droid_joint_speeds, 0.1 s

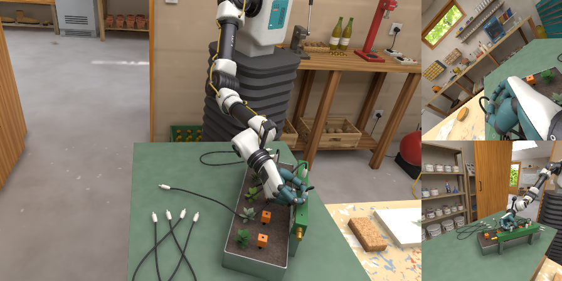R joints 28 26 64 51 -19 54, 681 -419 152, 78 58 -25, 59 -81 -4, 0, tips 18 36 106, 18 57 108, 7 45 62, -10 43 56, -22 42 51. Torso joints 436. Base. Camera 1024 -1020 701, -66 52 -54, 57 82 9

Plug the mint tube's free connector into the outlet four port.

[-0.04, -0.01, 0.02, 0.05, 0.09, -0.10, 1.00, 0.000, 0.000, 0.000, 0.000, 0.000, 0.000, 0.000, 0.000, 0.000, 0.000, 0.000, 0.000, 0.000, 0.000, 0.000, 0.000, 0.000, 0.000, 0.00]
